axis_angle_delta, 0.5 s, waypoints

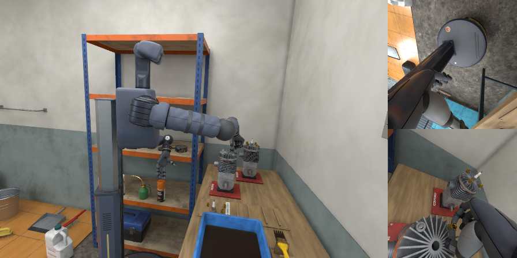R 605 114 257, -1 0 -100, 73 68 -1, 2, tips 17 34 106, 19 58 107, 6 43 66, -9 40 59, -21 40 54. L 199 149 119, 26 -88 -40, 57 -20 80, 96, tips 15 12 123, 21 -106 124, 4 -106 125, -13 -107 122, -28 -104 102. Base. Camera 116 -969 602, 20 96 -18, 98 -19 5

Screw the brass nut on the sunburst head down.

right position: -0.1 0.1 0.0; rotation: -0.01 0.00 -1.00 56.8; gripper: 0.0; thumb: 0.2 0.5 -0.2; index: 0.1 -0.5 -0.2; middle: 0.0 0.1 -0.3; ring: -0.1 0.1 -0.3; little: 0.0 0.2 -0.3
left position: 0.0 0.1 0.0
base: 0.0 0.0 0.0
